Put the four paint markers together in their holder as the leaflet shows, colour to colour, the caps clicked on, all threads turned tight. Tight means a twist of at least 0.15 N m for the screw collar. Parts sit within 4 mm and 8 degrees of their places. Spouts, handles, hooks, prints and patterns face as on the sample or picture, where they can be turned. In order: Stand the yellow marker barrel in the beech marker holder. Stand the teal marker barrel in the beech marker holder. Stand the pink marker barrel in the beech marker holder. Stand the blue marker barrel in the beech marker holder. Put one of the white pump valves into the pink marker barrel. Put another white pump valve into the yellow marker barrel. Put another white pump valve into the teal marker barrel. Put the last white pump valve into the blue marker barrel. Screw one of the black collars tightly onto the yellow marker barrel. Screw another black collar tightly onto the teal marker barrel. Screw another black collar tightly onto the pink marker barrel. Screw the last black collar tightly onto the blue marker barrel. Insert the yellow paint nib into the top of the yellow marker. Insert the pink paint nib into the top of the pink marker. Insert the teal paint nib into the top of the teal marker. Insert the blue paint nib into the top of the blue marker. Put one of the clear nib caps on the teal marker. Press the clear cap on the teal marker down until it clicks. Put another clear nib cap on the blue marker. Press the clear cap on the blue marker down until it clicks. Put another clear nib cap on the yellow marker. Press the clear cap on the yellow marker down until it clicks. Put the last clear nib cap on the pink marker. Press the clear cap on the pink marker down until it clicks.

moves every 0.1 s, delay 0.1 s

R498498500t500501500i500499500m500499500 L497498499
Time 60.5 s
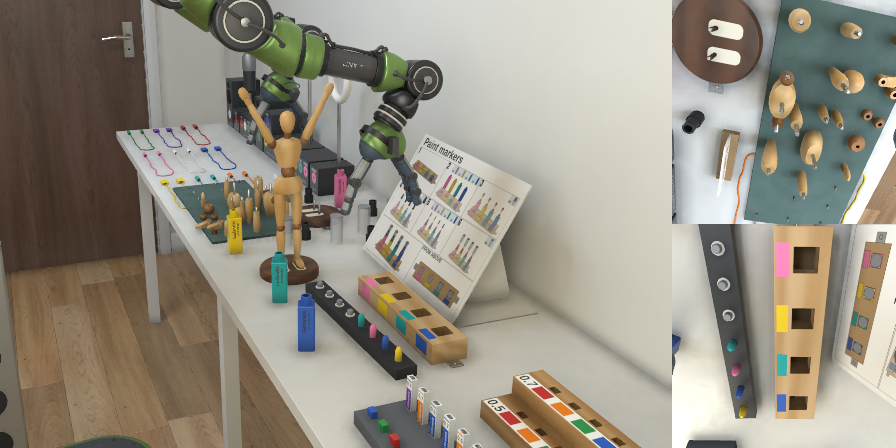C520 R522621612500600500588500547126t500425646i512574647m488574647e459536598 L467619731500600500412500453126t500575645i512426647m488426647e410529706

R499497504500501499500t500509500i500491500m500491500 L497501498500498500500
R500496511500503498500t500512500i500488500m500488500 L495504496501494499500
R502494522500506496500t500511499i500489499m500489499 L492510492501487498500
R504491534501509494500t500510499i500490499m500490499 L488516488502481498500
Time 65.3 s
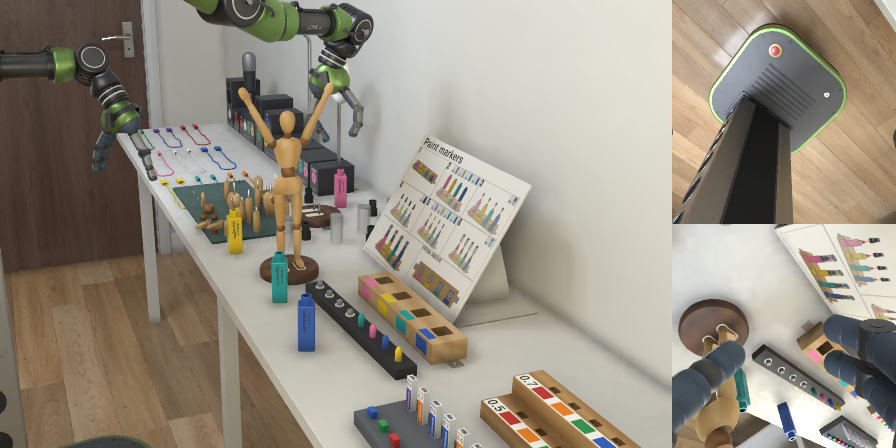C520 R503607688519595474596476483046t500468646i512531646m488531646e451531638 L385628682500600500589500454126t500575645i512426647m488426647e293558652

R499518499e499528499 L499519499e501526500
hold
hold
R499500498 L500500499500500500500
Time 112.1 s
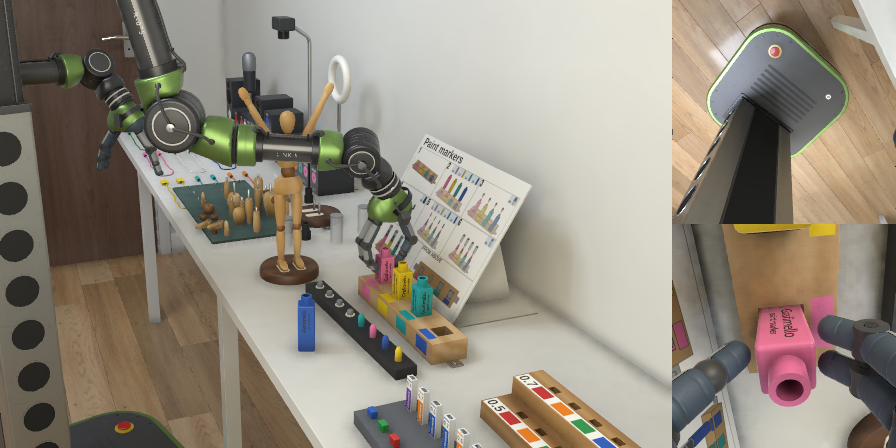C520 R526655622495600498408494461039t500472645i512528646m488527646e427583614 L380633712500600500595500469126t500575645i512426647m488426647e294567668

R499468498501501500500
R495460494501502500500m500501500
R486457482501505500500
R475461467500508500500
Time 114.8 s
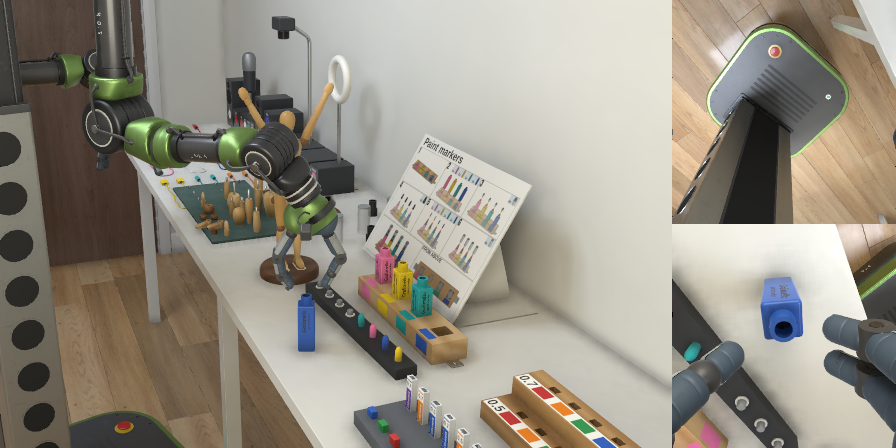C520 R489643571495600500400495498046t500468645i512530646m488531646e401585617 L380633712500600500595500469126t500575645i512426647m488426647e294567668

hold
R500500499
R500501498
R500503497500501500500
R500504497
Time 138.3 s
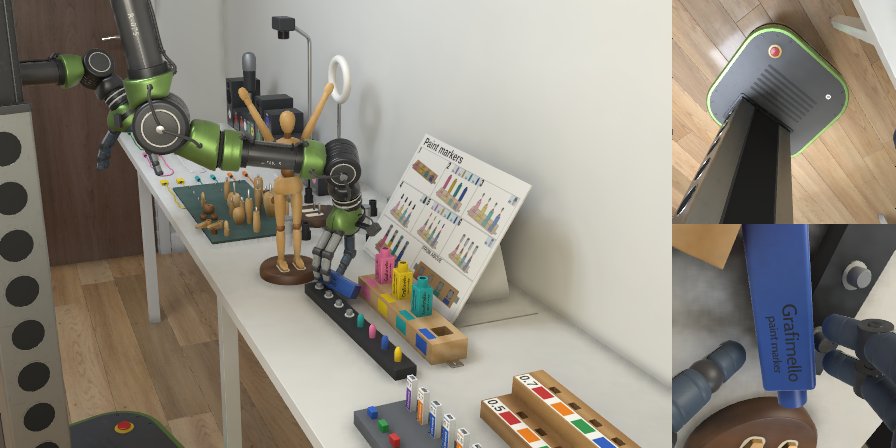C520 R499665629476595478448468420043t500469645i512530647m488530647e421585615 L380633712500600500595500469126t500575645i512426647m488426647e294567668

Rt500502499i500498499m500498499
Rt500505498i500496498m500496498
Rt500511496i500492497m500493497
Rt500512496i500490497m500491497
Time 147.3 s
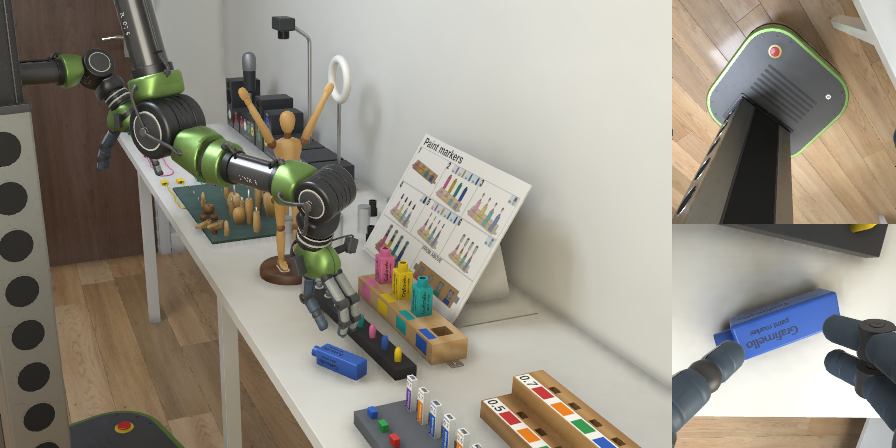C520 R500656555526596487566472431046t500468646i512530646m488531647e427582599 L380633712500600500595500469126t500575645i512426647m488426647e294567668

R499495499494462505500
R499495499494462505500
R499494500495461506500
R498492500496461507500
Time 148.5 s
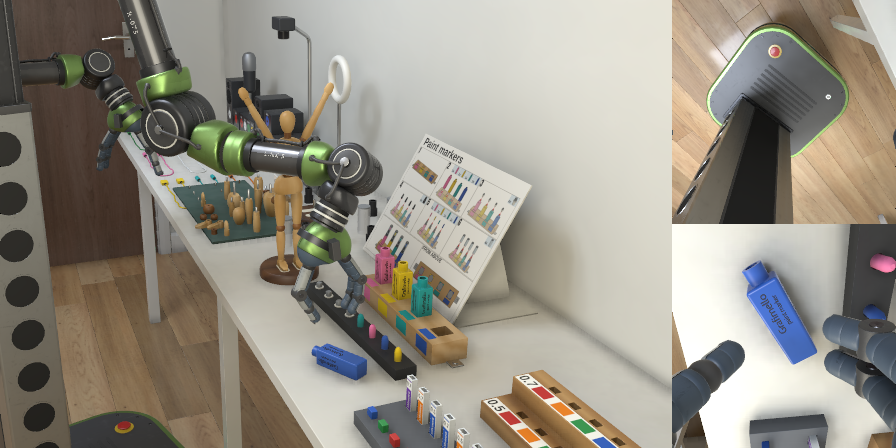C520 R499649555510599501586491550046t500468646i512530646m488531647e431582601 L380633712500600500595500469126t500575645i512426647m488426647e294567668

R498509502497470509500
R498515502498479506500
R499518502499488503500
R499514501
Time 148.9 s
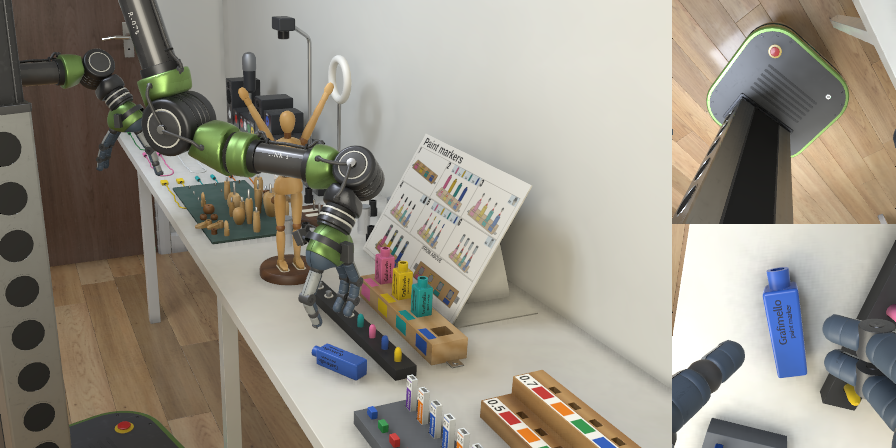C520 R498652556500600500565500576046t500468646i512530646m488531647e432582603 L380633712500600500595500469126t500575645i512426647m488426647e294567668

hold
hold
hold
hold
R499500501498500498500
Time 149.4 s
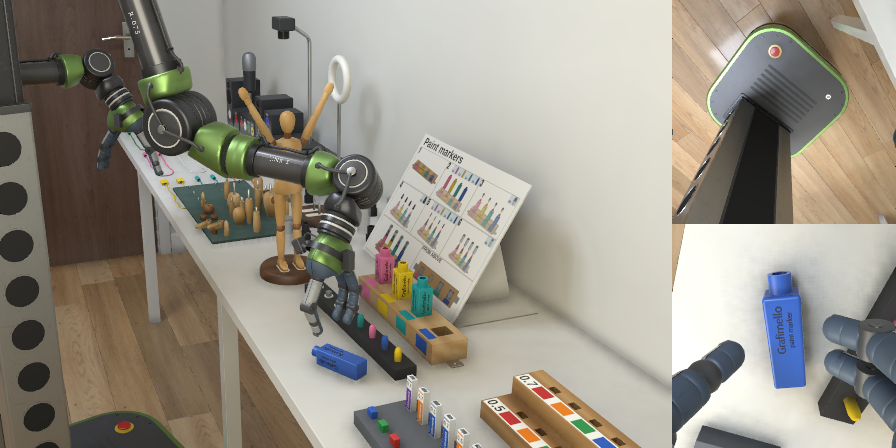C520 R498654556500600500564500577046t500468646i512530646m488531647e432582602 L380633712500600500595500469126t500575645i512426647m488426647e294567668

R499501501496500495500
R498503501492500491500
R497503501489500487500
R496504502486500483500
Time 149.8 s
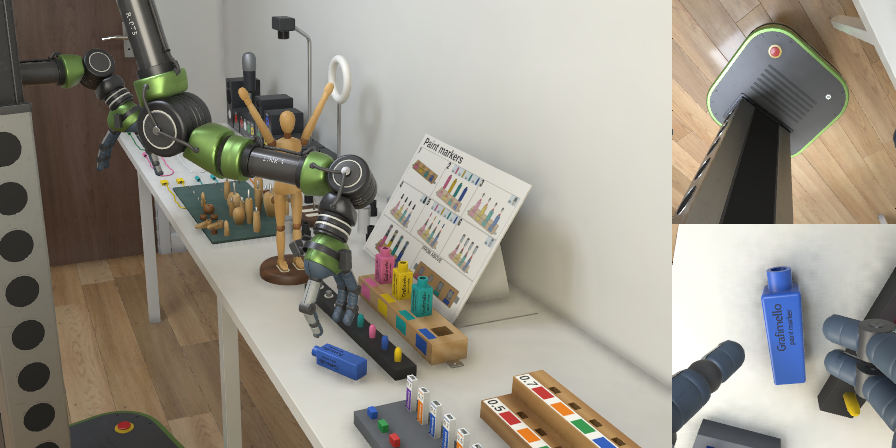C520 R498655555506600495564500577046t500468646i512530646m488531647e429583604 L381633712500600500595500469126t500575645i512426647m488426647e294567668

R496504503484500480500
R496505502482500478500
R496506502482500478500
R496507502483501479500
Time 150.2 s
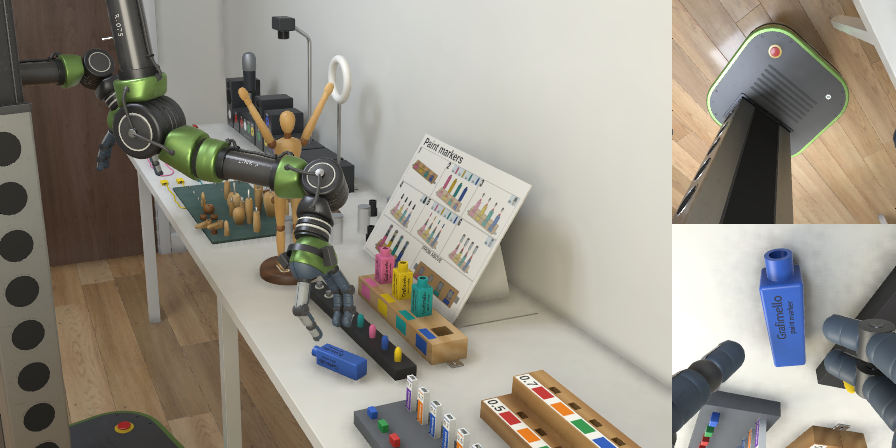C520 R498657556527594477564500577046t500468646i512530646m488531647e417585609 L380633712500600500595500469126t500575645i512426647m488426647e294567668

R497508502485501481500
R498508502488500485500
R498508501491500489500
R498508501
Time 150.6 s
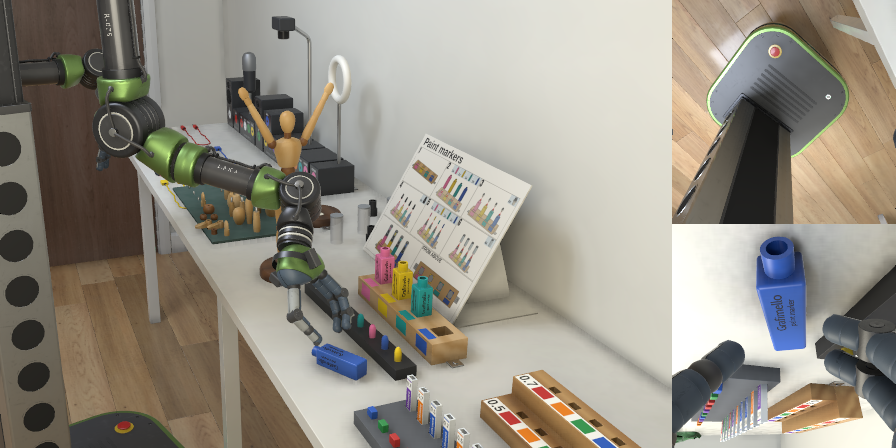C520 R497659556545581461565500576046t500468646i512530646m488531647e406586613 L380633712500600500595500469126t500575645i512426647m488426647e294567668

R499508500497500497500
R499510500
R500512500
R500514500
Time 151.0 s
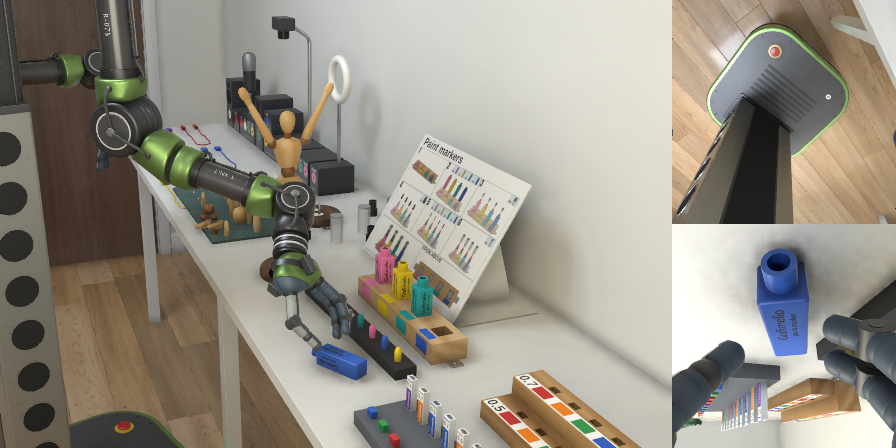C520 R497662556547578459565501576046t500468646i512530646m488531647e406586613 L380633712500600500595500469126t500575645i512426647m488426647e294567668

R500516501
R500516501
R499515500
R499512500
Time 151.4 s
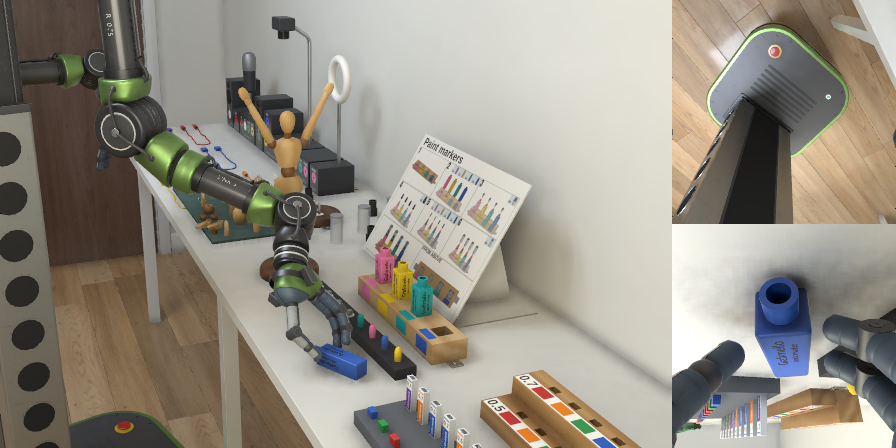C520 R497667556547578459565501576046t500468646i512530646m488531647e408586613 L380633712500600500595500469126t500575645i512426647m488426647e294567668

R499509500
hold
hold
Ri500501501
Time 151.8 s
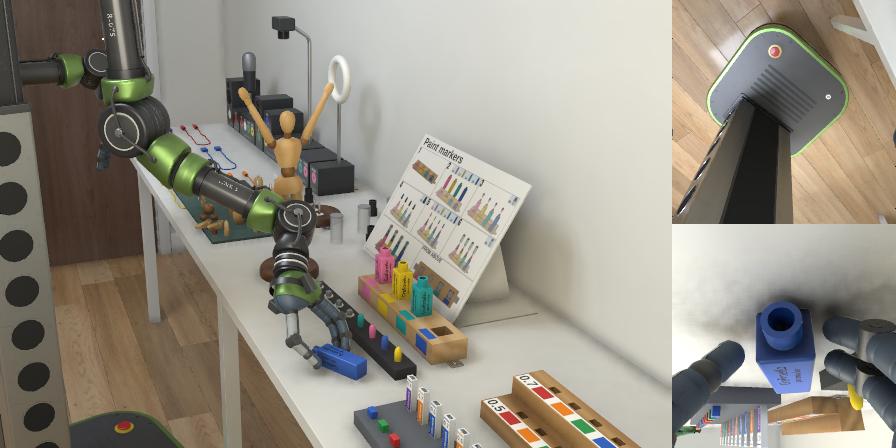C520 R497670556547578459565500576046t500468646i512530646m488531647e409586612 L380633712500600500595500469126t500575645i512426647m488426647e294567668

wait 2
Rt500508500i500493500m500491500
Rt500512500i500488500m500487500
Rt500512500i500488500m500488500
Rt500503499i500497499m500497499
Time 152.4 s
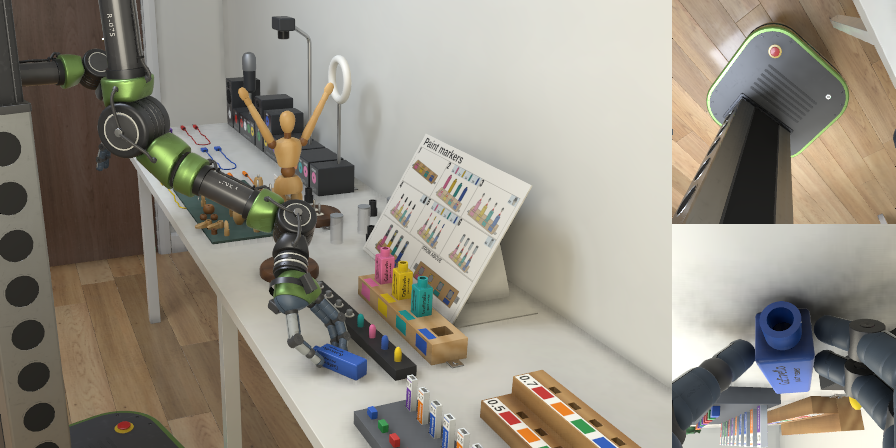C520 R497670556547578460565500576030t500476646i512524647m488523647e409586612 L380633712500600500595500469126t500575645i512426647m488426647e294567668

Rt500506498i500496499m500495498
Rt500511496i500493498m500491497
Rt500512496i500491498m500490497
Rt500512496i500490497m500488496
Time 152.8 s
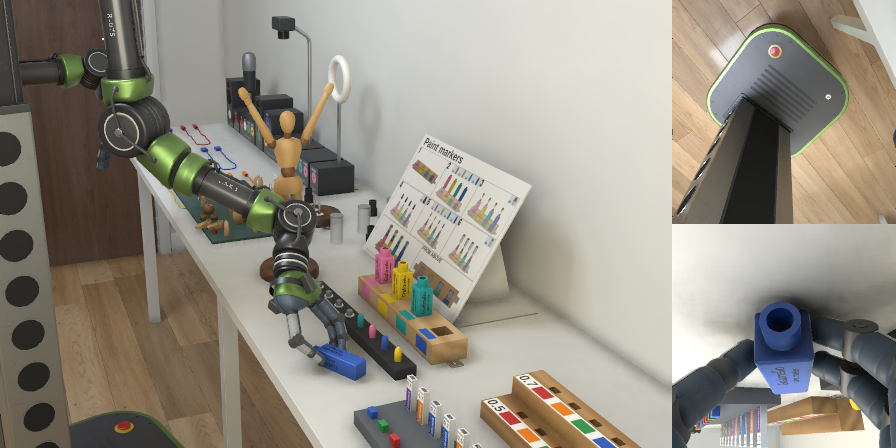C520 R497670556547578460565500576026t500479645i512522646m488522647e409586612 L380633712500600500595500469126t500575645i512426647m488426647e294567668

hold
hold
R500496500
R500492500
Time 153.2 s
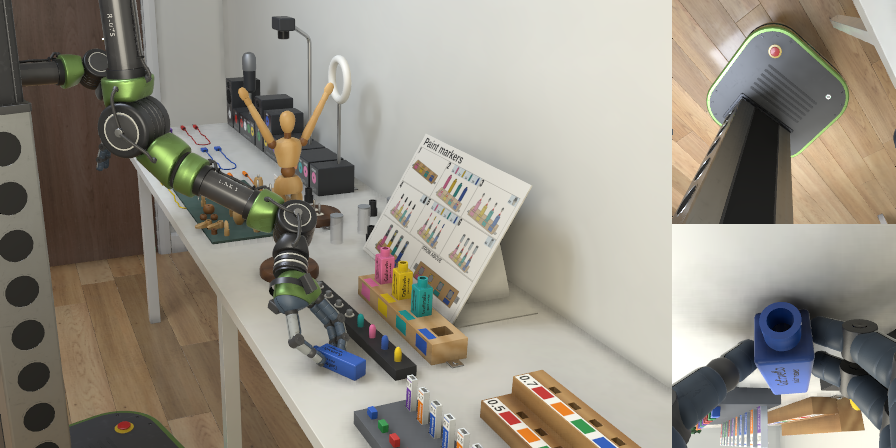C520 R497670556547578459565500576025t500479645i512522646m488521646e409586612 L380633712500600500595500469126t500575645i512426647m488426647e294567668

R500486500t500509497i500492498m500490497
R500482500t500507498i500494499m500492498
R500481500
R499484500t500509497i500492498m500491497
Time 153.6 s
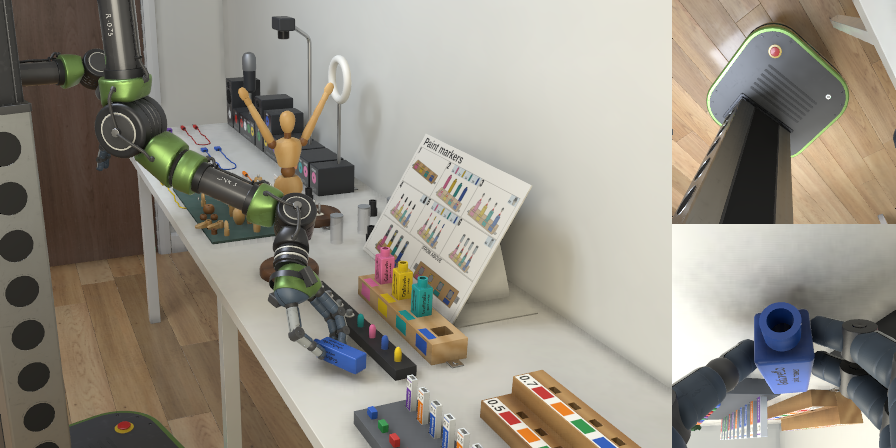C520 R497666556547578459565500576026t500479645i512522646m488521647e408586613 L380633712500600500595500469126t500575645i512426647m488426647e294567668

R499489500t500510497i500491498m500489497
Rt500511496i500490497
hold
Ri500491497
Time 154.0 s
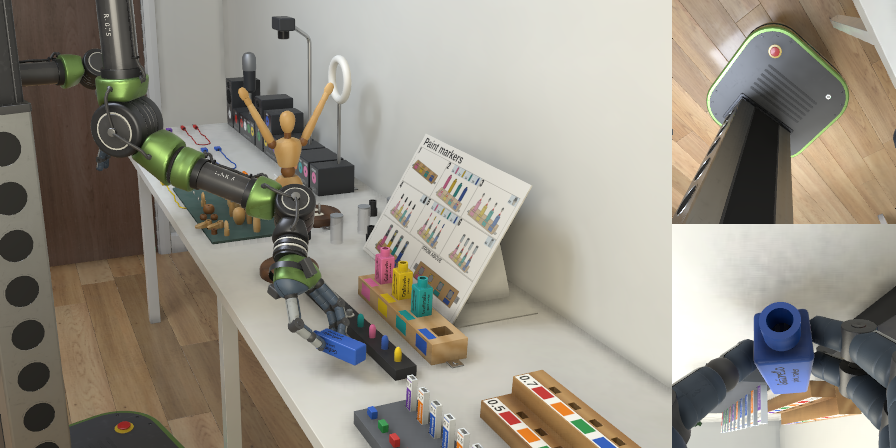C520 R497663556547578459565501576025t500479645i512521646m488521647e406586613 L380633712500600500595500469126t500575645i512426647m488426647e294567668

hold
hold
R501492500502502500500
R503483500504504500500
R509474499509509501500
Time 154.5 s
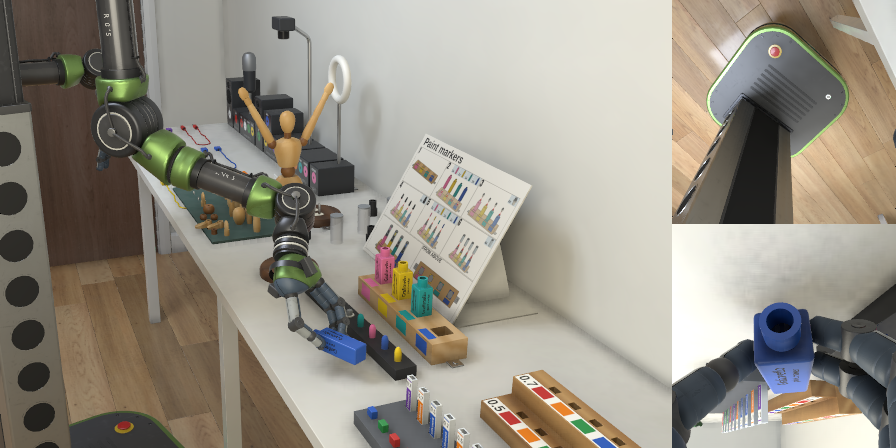C520 R497662556547579460565500576025t500479645i512521646m488521647e406586613 L380633712500600500595500469126t500575645i512426647m488426647e294567668

R516469499514514502500
R526466500520520502500
R534465501525524502500
R541465501527527500500
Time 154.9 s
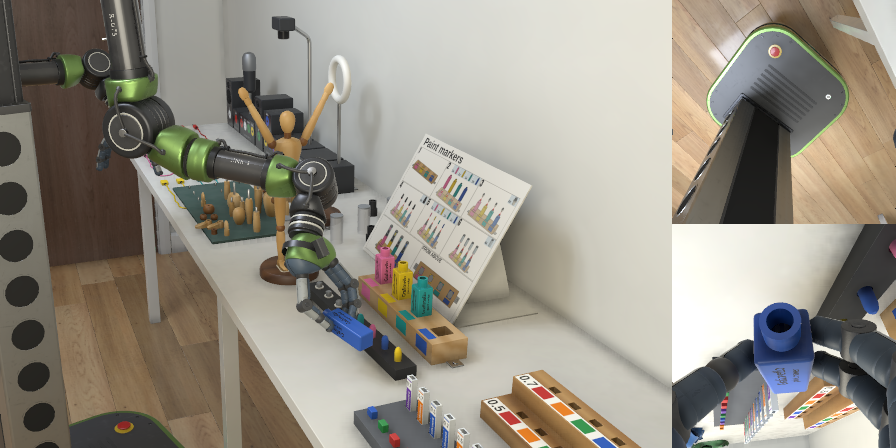C520 R504651556538587467579488560025t500479645i512521646m488521647e416585610 L380633712500600500595500469126t500575645i512426647m488426647e294567668

R545465500527529498500
R547465499527530495500
R547465499525529493500
R543468499522527491500
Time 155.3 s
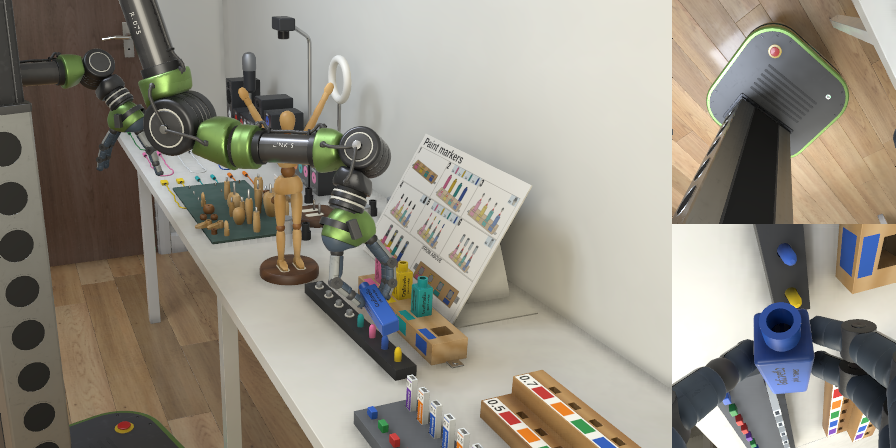C520 R517642556534592481591473530025t500479645i512521646m488521647e432582604 L381633712500600500595500469126t500575645i512426647m488426647e294567668

R537473499518523491500
R528479499514518492500t500509498i500492498m500490497
R519485500510513494500t500507498i500494498m500492497
R511490500
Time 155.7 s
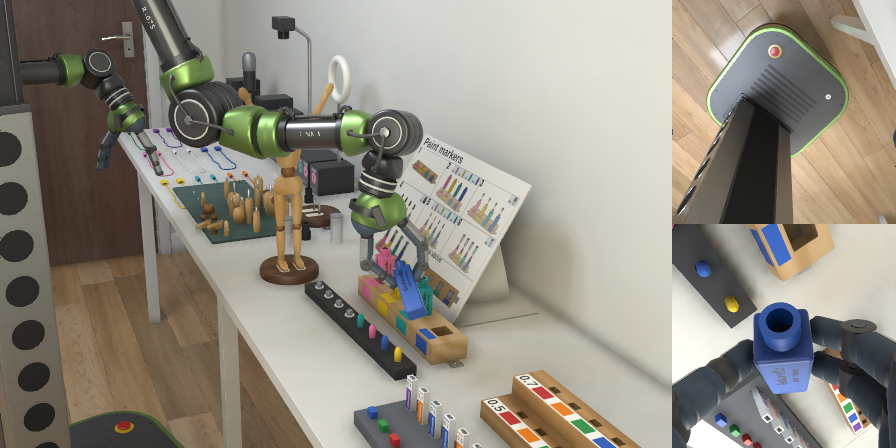C520 R529634556539592490592461500025t500479645i512521646m488521647e444576597 L381633712500600500595500469126t500575645i512426647m488426647e294567668

R505495501503503498500
R501497500
hold
hold
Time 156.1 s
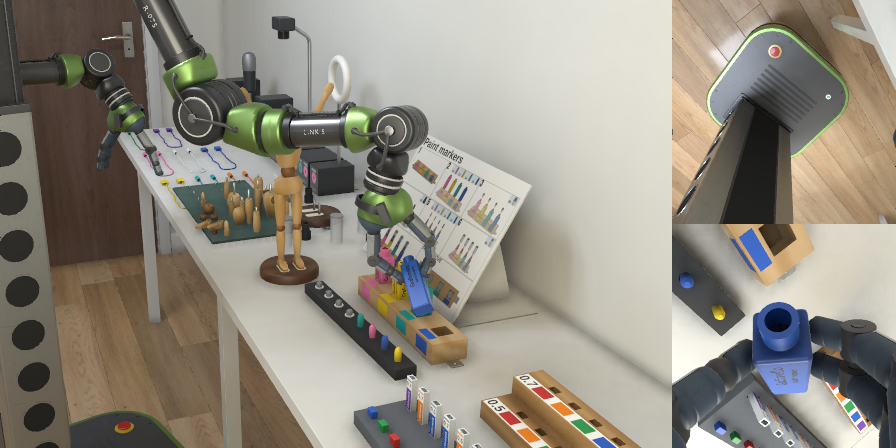C520 R532632556540591492591459494026t500478645i512521646m488521646e447575595 L381633712500600500595500469126t500575645i512426647m488426647e294567668

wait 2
R499504501e500505500 L499505501e500505500
R498512501e500513500 L499513501e500513500
R498522501e499521500 L499523501e500521500
R499530501e500526500 L499530500e500526501
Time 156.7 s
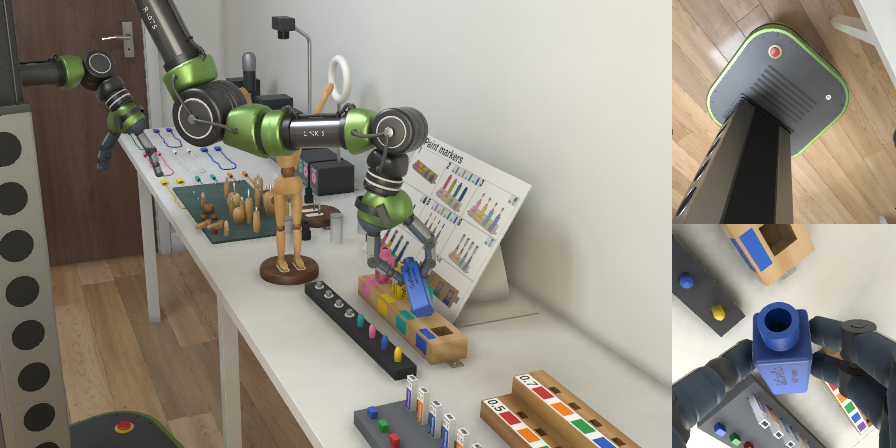C520 R532633556540591492591459494026t500478645i512521646m488521646e446576595 L381635712500600500595500469126t500575645i512426647m488426647e294568668

R499531500e500528500 L499532500e500528500
R499530500e500528500 L499531500e500529500
R499526500e500528500 L499528500e500528500
R499520501e500528500 L499522501e500527500
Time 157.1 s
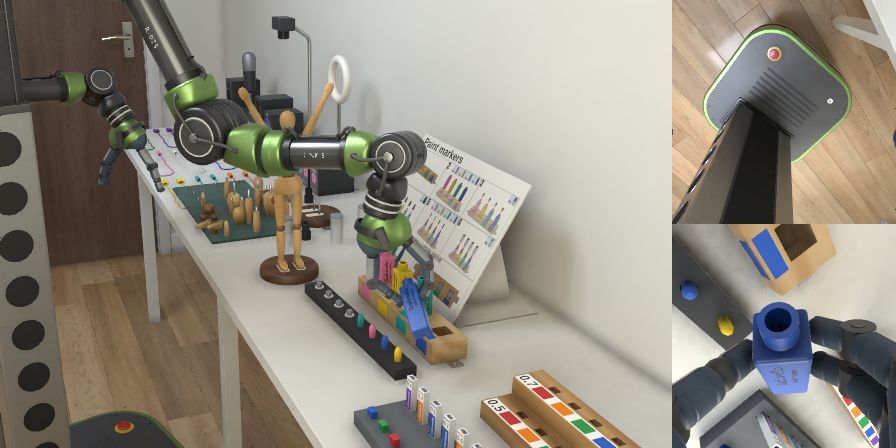C520 R531645555540591492591459494026t500478645i512521646m488521646e446587595 L381646712500600500595500469126t500575645i512426647m488426647e294579668

R499511501e500520500 Le499519499
hold
R499500500 L499501500
hold
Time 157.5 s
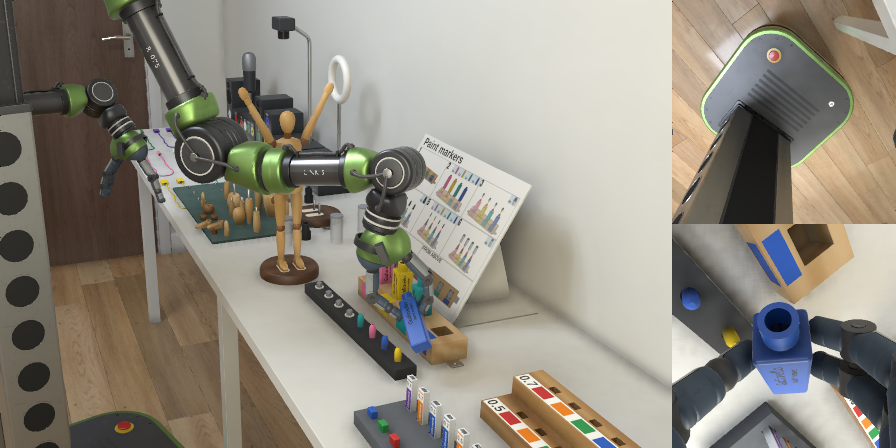C520 R531649556540591492591459494026t500478645i512521646m488521646e446592595 L381650712500600500595500469126t500575645i512426647m488426647e294584668

hold
hold
R502498501502503498500
R506497501505507496500
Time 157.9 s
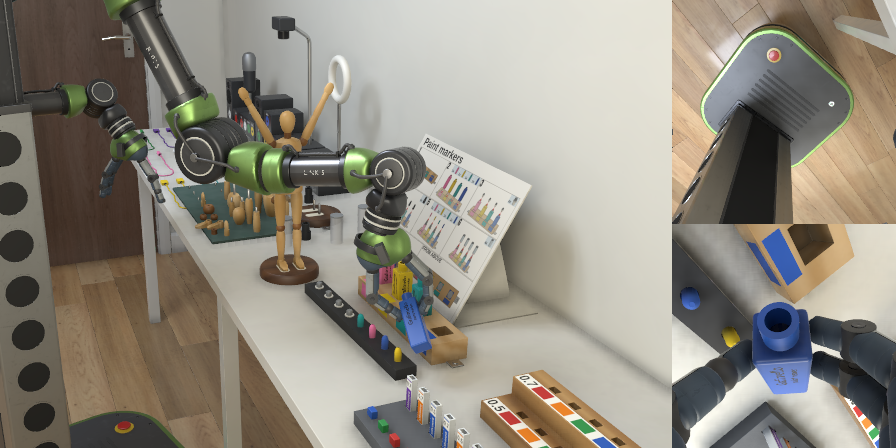C520 R532649556541591492591459494026t500478645i512521646m488521646e446592595 L381650712499600500595500469126t500575645i512426647m488426647e294584668

R512494502510513494500
R517492502516519493500
R520487504521524491500
R521484507525527491500
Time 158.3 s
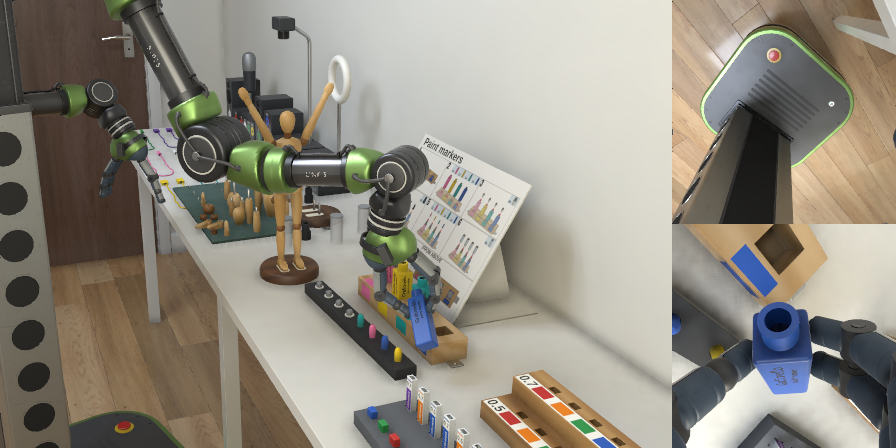C520 R536647556545589496586455476026t500478645i512521646m488521646e448591593 L381650712500600500595500469126t500575645i512426647m488426647e294584668

R518481510529527491500t500510497i500493498m500492498
R515479513531527492500t500511497i500492498m500491498
R511480514533525493500t500510497i500493498m500492498
R509482515533523493500t500511497i500492498m500490497
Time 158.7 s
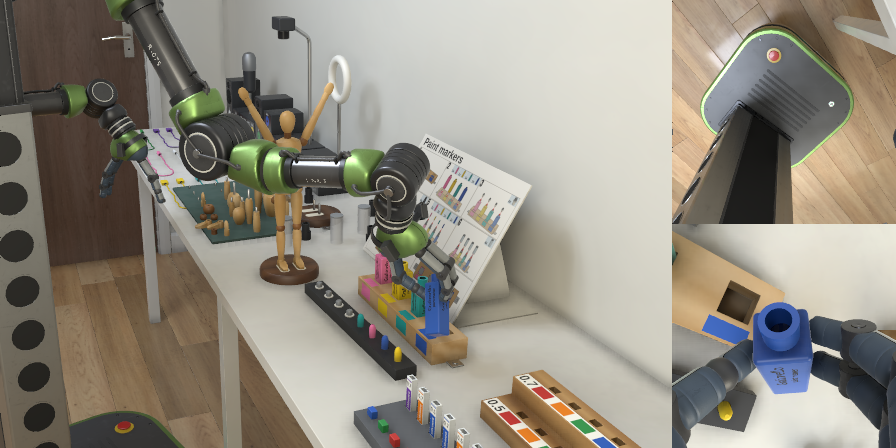C520 R543641560555583510566464434025t500479645i512521646m488521647e449589588 L381650712500600500595500469126t500575645i512426647m488426647e294584668

R507487514534522492500t500512496i500491497
R505494514533520490500
R503503511530518490500
R502510509526515490500m500489496
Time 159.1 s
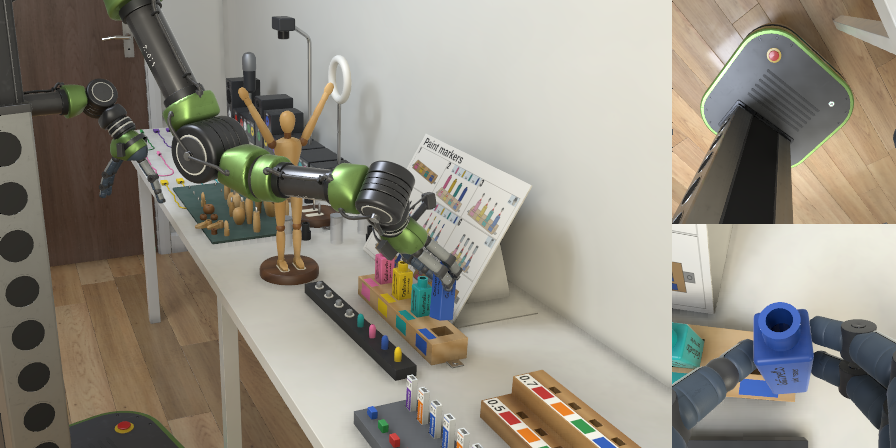C520 R545638564565573522548484414025t500479645i512521646m488521647e447589586 L381650712500600500595500469126t500575645i512426647m488426647e294584668

R501516505517511493500
R500518503510506496500
R499514501
R499507501t500507498i500494498m500493498
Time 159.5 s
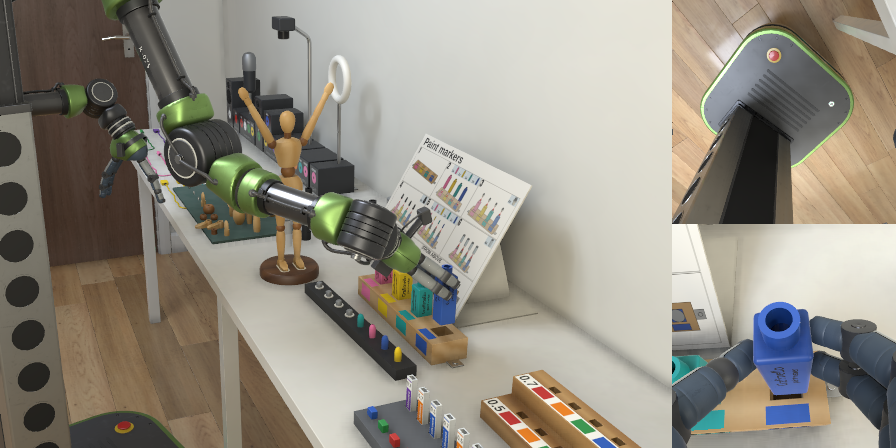C520 R546643566573563527536499407025t500479645i512521646m488521646e444590585 L381650712500600500595500469126t500575645i512426647m488426647e294584668

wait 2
Rt500508498
hold
R499500501
R498500501500500499500
